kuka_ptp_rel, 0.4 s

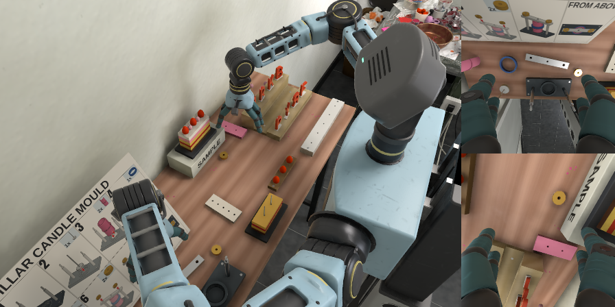R joints 105 53 -113 104 100 -75 31, 466 -216 103, -3 7 -100, 96 29 0, 112, tips 19 -66 131, 19 66 131, -19 66 131, -19 -66 131. L joints -21 121 25 119 -64 77 -55, 401 299 205, 0 0 -100, -6 -100 0, 112, tips 19 66 131, 19 -66 131, -19 -66 131, -19 66 131. Torso joints 683. Base. Camera 86 518 974, 31 -55 -78, -89 -46 -3

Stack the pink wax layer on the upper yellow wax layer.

R: PTP_REL {A1 -4.31, A2 -4.25, A3 -0.94, A4 -11.67, A5 -1.76, A6 1.85, A7 5.37}
L: PTP_REL {A1 0.06, A2 -0.04, A3 -0.02, A4 0.05, A5 -0.01, A6 0.03, A7 0.02}
